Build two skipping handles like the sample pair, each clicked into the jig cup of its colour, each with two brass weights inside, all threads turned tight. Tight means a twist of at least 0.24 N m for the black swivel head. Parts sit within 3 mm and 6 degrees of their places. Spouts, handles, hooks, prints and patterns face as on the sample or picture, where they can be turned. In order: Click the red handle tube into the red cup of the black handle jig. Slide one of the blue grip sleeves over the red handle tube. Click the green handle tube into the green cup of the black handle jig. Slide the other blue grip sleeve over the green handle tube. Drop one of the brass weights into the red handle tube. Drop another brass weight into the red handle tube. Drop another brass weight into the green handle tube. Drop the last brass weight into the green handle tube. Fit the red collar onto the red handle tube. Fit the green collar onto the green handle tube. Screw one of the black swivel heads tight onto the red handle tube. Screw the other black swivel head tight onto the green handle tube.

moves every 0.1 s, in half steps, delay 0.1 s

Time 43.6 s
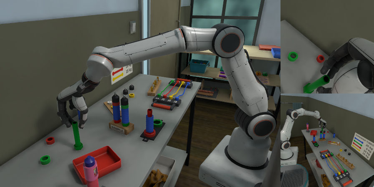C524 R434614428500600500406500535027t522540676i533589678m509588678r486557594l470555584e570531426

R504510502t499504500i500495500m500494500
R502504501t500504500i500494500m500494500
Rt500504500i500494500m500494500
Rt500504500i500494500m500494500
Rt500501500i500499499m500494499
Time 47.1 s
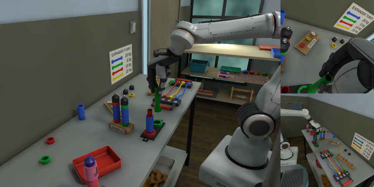C524 R520598470500600499451501587013t522546676i534581678m509579678r486560579l469560572e641525421

R504552502500502500500
R502536501
R502524501
R500512500
hold
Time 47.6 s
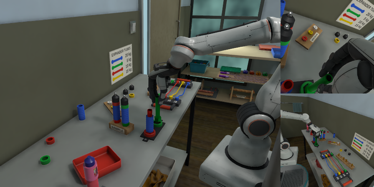C524 R520608470500600499452501588013t522546676i534581678m509579678r486560579l469560572e640524421

hold
hold
hold
hold
hold
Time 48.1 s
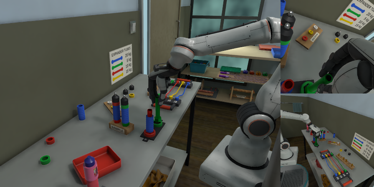C524 R520608470500600500452500588013t522546676i534581678m509579678r486560579l469560572e640524421

hold
R501502503501500503500
R501506503501502507500
R504508502
R503506503
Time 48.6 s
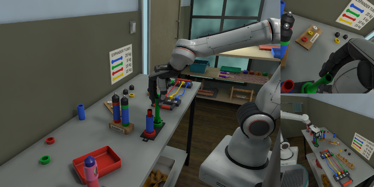C524 R520609471497600500453499588013t522546676i534581678m509579678r486560579l469560572e641525421

R502508505
R500508504
R501510503
R500510500
R501508498
